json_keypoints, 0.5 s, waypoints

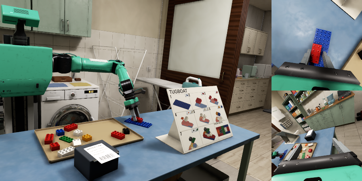R 569 -208 228, 83 48 -27, 39 -86 -33, 110. L 545 545 27, 37 19 -91, 47 -88 1, 42. Base. Camera 1438 -189 431, -77 61 -20, 61 79 8
{"right": {"points": [469.3, -266.4, 259.8, 543.9, -152.6, 249.1, 594.9, -264.2, 206.3]}, "left": {"points": [500.8, 522.2, 136.1, 559.9, 517.6, 27.3, 530.9, 572.0, 26.7]}, "base": [0.0, 0.0, 0.000]}

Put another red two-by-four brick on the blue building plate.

{"right": {"points": [469.7, -266.8, 259.1, 544.2, -153.0, 248.6, 595.3, -264.6, 205.8]}, "left": {"points": [512.5, 508.1, 188.8, 574.7, 479.4, 79.5, 543.7, 568.8, 79.3]}, "base": [0.6, -0.2, 0.000]}
